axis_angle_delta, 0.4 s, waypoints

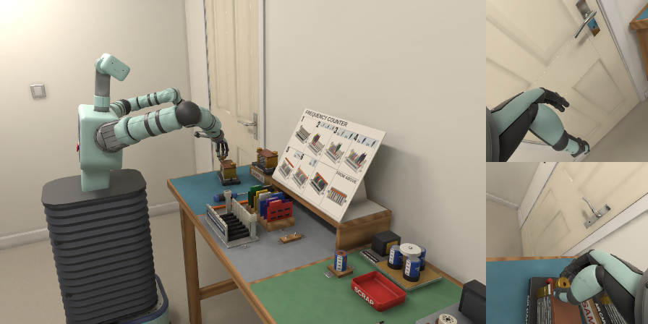R 543 -120 100, 0 0 -100, 79 61 0, 18, tips 13 23 105, 18 53 105, 4 54 105. L 562 416 147, 0 0 -100, -100 0 0, 66, tips 13 0 104, 18 -78 105, 3 -79 106. Base. Camera -41 -1680 658, 38 86 -33, 91 -41 -2

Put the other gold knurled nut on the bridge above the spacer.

right position: 0.0 0.0 -0.5; gripper: 0.2; thumb: 0.0 1.6 -0.5; index: -0.1 -1.0 -0.3; middle: 0.0 -0.6 -0.2
left position: 0.0 0.0 0.0; rotation: 0.88 -0.43 0.20 0.3; gripper: 6.7; thumb: 0.0 0.0 0.0; index: 0.0 0.1 0.0; middle: 0.0 0.0 0.0
base: 0.0 -0.1 0.0
